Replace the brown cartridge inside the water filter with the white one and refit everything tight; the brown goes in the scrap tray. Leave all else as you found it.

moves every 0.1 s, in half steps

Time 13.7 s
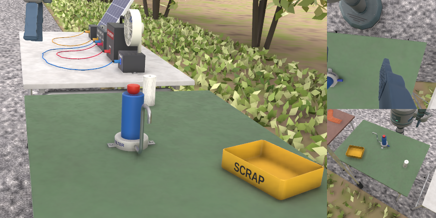C518 R411556575500600501490500599090e378421517

R499498497500500500464
R507498492500506500500
R520498484500514500500
R544498469500530500500
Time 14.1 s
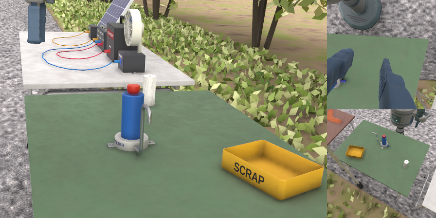C518 R414556573500600500497500600054e379421517

R568500455500544500500
R584500445500552500500
R588500443500556500500
R589500441499556497500
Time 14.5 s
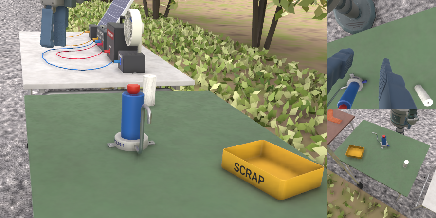C518 R432556562499600501535499594054e386422513

R587500440499556497500
R588500443498554499500
R588500443498554499500
R590500442498554499500
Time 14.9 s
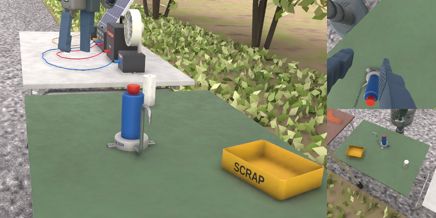C518 R450557550499600501568500573054e395424510

R589500441499552497500
R589500441499552497500
R589500441498550499500
R590500442498550499500
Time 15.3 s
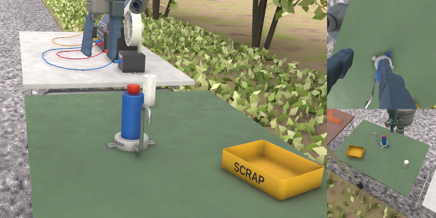C518 R470557538499600501590501543054e405428506

R589500444496548498500
R581500446497544496500
R575500450499540497500
R558498461500532500500
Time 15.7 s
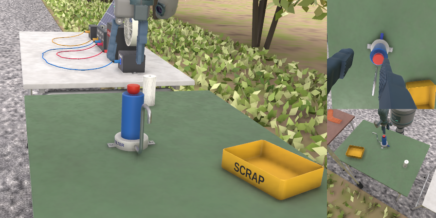C518 R487558527499600500599500513054e415433502

R539498474498520499500
R518498487499510497500
hold
hold
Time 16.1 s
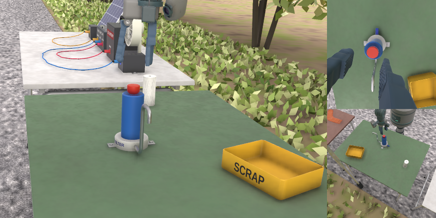C518 R491558525500600500600500506054e418435501

R498498499
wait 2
R496496498
R496494498
hold
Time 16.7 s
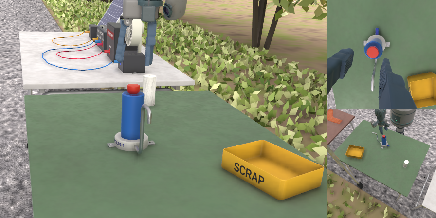C518 R491558525500600500600500506054e418435501

hold
R496498498500502500500
R494506494500514500500
R491516491500532500500
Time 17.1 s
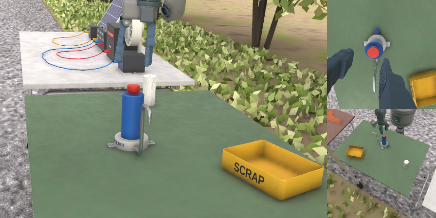C518 R490559524500600500600500499054e418435501

R488532484500558500500
R485544481500580500500
R484548480499588502500
R487546482497586501500
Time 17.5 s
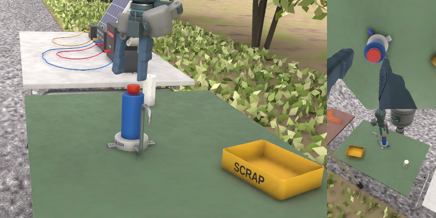C518 R487568521499600500584501446054e421437500

R491542488498580499500
R494536494500570500500
R497526496500550500500
R499516497500530500500
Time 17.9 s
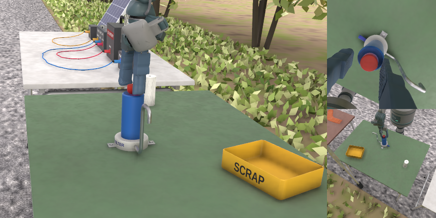C518 R487576520500600500552500415054e425440501

R498506499500514500500
hold
hold
R494498506
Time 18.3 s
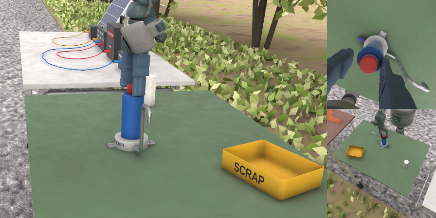C518 R487576520499600500549500413054e425441501

R492498511501500498467
hold
R496496503
hold
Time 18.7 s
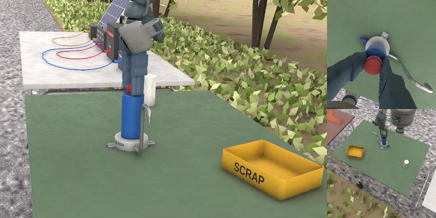C518 R486577522500600500549500413031e425440502

R499498497500496500500
R500498500500484500500
R502498501500468500500
R504498505500448500500
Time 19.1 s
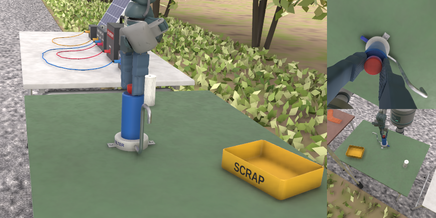C518 R486577522500600500562500422031e425441502

R506496506500432500500
R504496509500410500500
R505496512502392501500
R501496514502382501500
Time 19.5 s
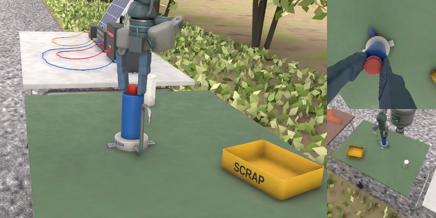C518 R488577524500600499598500480031e426442503

R499496515502382501500
R494496515502382501500
R492496514502382501500
R489496512504380502500
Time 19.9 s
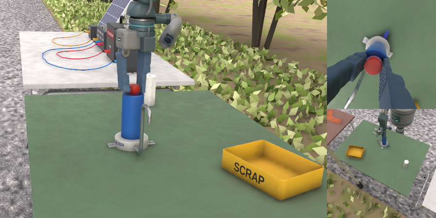C518 R487576527501600499579500561031e425442505

R485496510504380502500
R485496508502382501500
R482496504502382501500
R482496499502382501500
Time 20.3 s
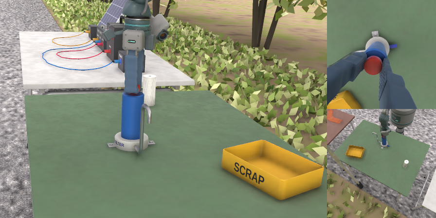C518 R484576529501600500504500600031e424441506

R481496497502380501500
R483496493501380503500
R485496490501382503500
R486496488502382501500
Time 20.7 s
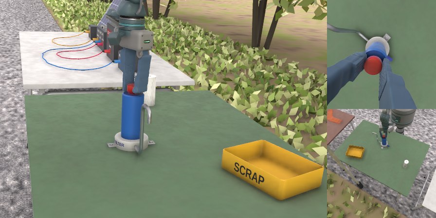C518 R481576528501600500427501568031e422439506

R490496485502382501500
R492496485501380503500
R496496482501380503500
R500496484501382503500
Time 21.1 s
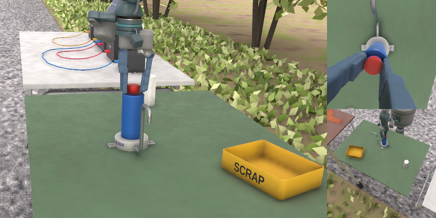C518 R480576525501600500400501499031e422438504

R502496483501382503500
R506496485499380502500
R509496487499380502500
R510496490499382502500
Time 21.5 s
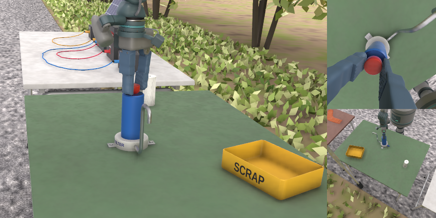C518 R482576522500600501445501417031e422438502

R513496493500384500500
R512496495500398500500
R510496499498420499500
R505496498498454499500
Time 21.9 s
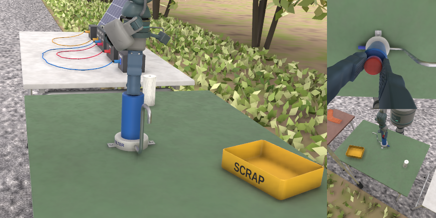C518 R484576521500600500508500400031e424440502

hold
hold
hold
R498496499500500500516
hold
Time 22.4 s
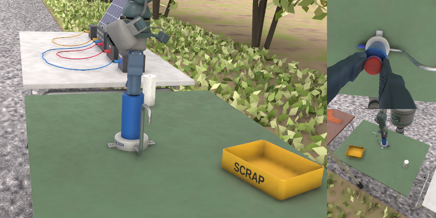C518 R484576521500600500511500401031e424440502

hold
hold
R495498497498516499500
R490498490498546499500
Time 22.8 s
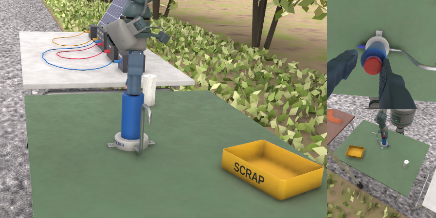C518 R484576521500600500507500400047e424440502

R482498490500578500500
R479498498500604500500
R478498506500618500500
R482498513498622499500
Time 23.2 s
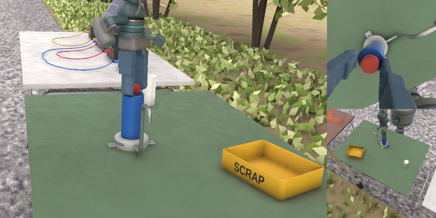C518 R481576521500600500442500419047e422438502

R484496517500622500500
R488498518500622500500
R494498519500622500500
R498498521500622500500
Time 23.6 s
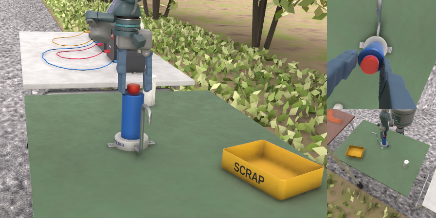C518 R479576525500600500400500494047e421438504

R502496522500622500500
R506496519500622500500
R512498516500622500500
R516498513500622500500
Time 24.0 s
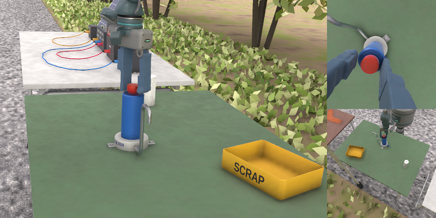C518 R480576529500600500432500573047e422439506

R518498510498622499500
R520496504498622499500
R521498500499622497500
R519498494501622498500
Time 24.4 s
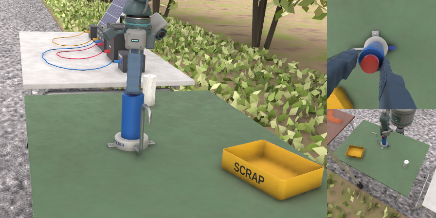C518 R485576530500600500514500599047e424441507

R517498489500622500500
R517496484498622499500
R513498480498622499500
R509496480498622499500
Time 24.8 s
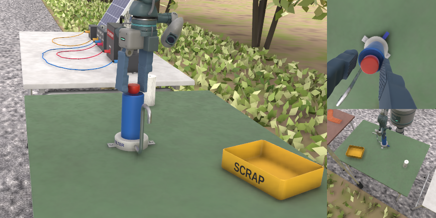C518 R488576528500600500579500561047e426442505

R505496478498622499500
R499496477498620499500
R494498477498620499500
R490498476498622499500
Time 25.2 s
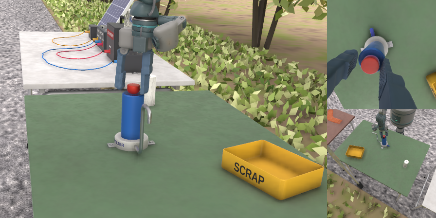C518 R489576524500600500597500477047e426442503

R486498483500612500500
R481498492500594500500
R483498498500564500474
R491498500500530500500
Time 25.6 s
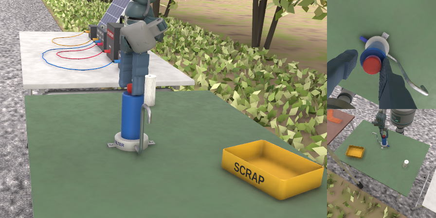C518 R486576521500600500552500415045e425440502

hold
hold
R499498497500500500500
hold
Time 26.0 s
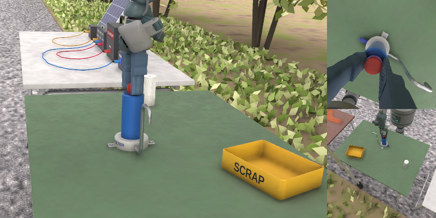C518 R486576521500600500549500413031e425440502

R502496501500482500500
R505496503500452500500
R506496506500422500500
R508496511500398500500
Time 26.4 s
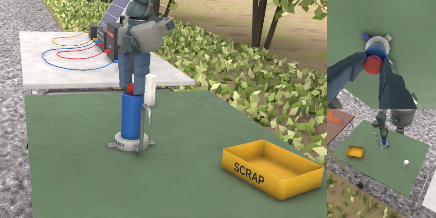C518 R487576522500600500579500439031e425441502

R506496515502382501500
R503496515502378501500
R499496515502378501500
R496496516502378501500
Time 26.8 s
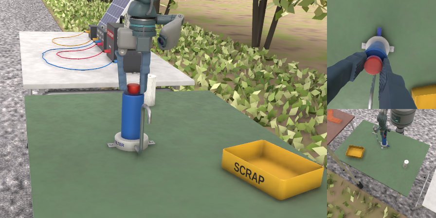C518 R488576526501600499597500523031e425442504

R491496516502378501500
R488494514502378501500
R485494510501380503500
R483494507501380503500
